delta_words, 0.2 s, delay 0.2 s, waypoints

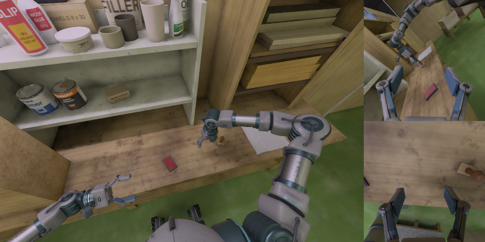R 138 695 393, 0 100 0, 93 0 37, 76. L -197 596 138, 97 -1 24, 18 70 -69, 80. Base. Head -14 51. Camera 779, 0 78 62, 100 0 0

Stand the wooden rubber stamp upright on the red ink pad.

R right 49 down 2 away 25 cw 4 L right 0 tipaway 0 B500500500
